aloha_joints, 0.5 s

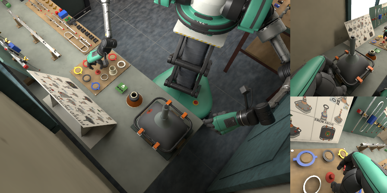R joints 36 88 -64 114 33 -67 111, 388 -481 48, 0 1 -100, 46 -89 -1, 21, tips 15 22 124, 15 72 125, 6 43 74, -10 40 66, -21 39 60. L joints 56 54 -38 92 100 -76 -3, 512 197 265, -30 -37 -88, -79 61 1, 21, tips 15 -21 125, 15 -72 125, 6 -43 74, -10 -40 66, -21 -39 60. Torso joints 267. Base. Camera 932 95 1152, -40 -19 -90, -42 91 0
[0.982, 0.951, -0.664, 1.607, 1.745, -1.318, -0.054, 0.22, 0.015, -0.021, 0.125, 0.015, -0.072, 0.125, 0.006, -0.043, 0.074, -0.010, -0.040, 0.066, -0.021, -0.039, 0.060, 0.629, 1.532, -1.123, 1.982, 0.570, -1.178, 1.937, 0.22, 0.015, 0.022, 0.124, 0.015, 0.072, 0.125, 0.006, 0.043, 0.074, -0.010, 0.040, 0.066, -0.021, 0.039, 0.060, 0.267, 0.000, 0.000, 0.000]

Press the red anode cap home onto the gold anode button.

[0.984, 0.948, -0.665, 1.604, 1.747, -1.322, -0.062, 0.22, 0.015, -0.021, 0.125, 0.015, -0.072, 0.125, 0.006, -0.043, 0.074, -0.010, -0.040, 0.066, -0.021, -0.039, 0.059, 0.612, 1.489, -1.133, 1.936, 0.537, -1.162, 1.948, 0.16, 0.015, 0.026, 0.124, 0.014, 0.069, 0.125, 0.006, 0.043, 0.074, -0.010, 0.040, 0.065, -0.021, 0.039, 0.060, 0.267, 0.000, 0.000, 0.000]
